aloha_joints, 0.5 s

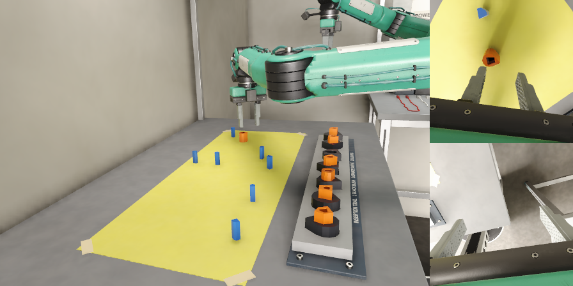R joints 114 65 -88 113 -71 108 -129, 480 -346 266, 0 0 -100, 0 -100 0, 110. L joints 85 13 -83 72 84 -95 4, 674 14 67, -1 0 -100, -81 -58 1, 44. Torso joints 573. Base. Camera 309 1012 326, 43 -86 -29, -90 -43 -5
[1.489, 0.227, -1.447, 1.259, 1.472, -1.649, 0.072, 0.40, 1.994, 1.137, -1.540, 1.971, -1.237, 1.877, -2.253, 1.00, 0.573, 0.000, 0.000, 0.000]

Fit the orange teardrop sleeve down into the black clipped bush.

[1.503, 0.201, -1.484, 1.178, 1.473, -1.613, -0.053, 0.40, 1.999, 1.134, -1.537, 1.966, -1.232, 1.883, -2.253, 1.00, 0.570, 0.000, 0.000, 0.000]
